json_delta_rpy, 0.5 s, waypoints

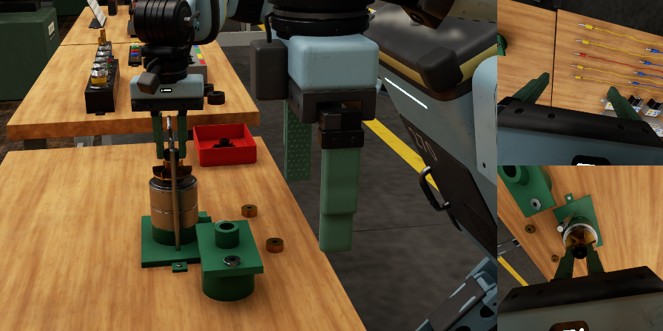R 522 -99 166, 0 1 -100, 100 -9 -1, 24. L 419 457 327, 0 0 -100, 0 100 0, 110. Base. Camera 520 867 516, -12 -92 -37, -99 13 -1

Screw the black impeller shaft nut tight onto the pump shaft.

{"right": {"position": {"x": -0.2, "y": 0.9, "z": -1.1}, "rotation": {"roll": -0.7, "pitch": 0.4, "yaw": -67.8}, "grip": 0.17}, "left": {"position": {"x": 0.5, "y": 0.3, "z": 0.0}}, "base": {"forward": 0.0, "left": 0.1, "turn_left": 0.0}}
